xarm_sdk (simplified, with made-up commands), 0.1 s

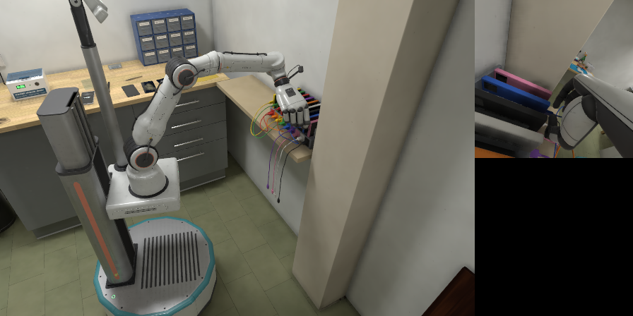R 736 37 991, 18 -10 -98, 15 -98 12, 8, tips 24 45 154, 25 87 156, 9 63 96, -14 59 85, -31 57 77. Base. Camera 271 -1060 1728, 13 78 -61, 98 -18 -1
arm.set_servo_cartesian([736.3, 37.1, 991.4, 172.8, -9.2, 10.1])
arm.set_gripper_position(50)
arm.move_thumb(23.9, 45.4, 153.9)
arm.move_index(25.2, 86.8, 155.9)
arm.move_middle(9.3, 62.6, 96.3)
arm.move_ring(-14.2, 58.6, 85.1)
arm.move_little(-31.0, 56.9, 76.7)
base.move(0.0, 0.0, 0.0)

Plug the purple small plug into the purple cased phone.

arm.set_servo_cartesian([728.8, 36.4, 998.2, 173.2, -9.3, 10.0])
arm.set_gripper_position(42)
arm.move_thumb(24.4, 47.3, 154.5)
arm.move_index(25.0, 87.0, 156.5)
arm.move_middle(9.3, 62.6, 99.3)
arm.move_ring(-14.2, 58.6, 90.1)
arm.move_little(-30.5, 55.9, 80.6)
